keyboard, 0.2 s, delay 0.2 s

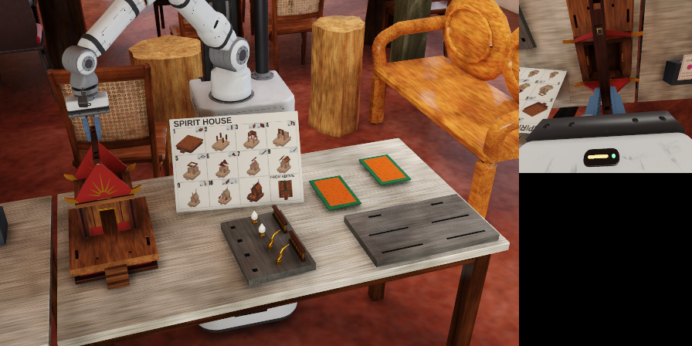R -487 774 1483, 0 100 0, -96 0 -28, 17. Base. Camera 1105, -1 52 85, 100 2 0

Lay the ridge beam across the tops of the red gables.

> f8 s1 x16
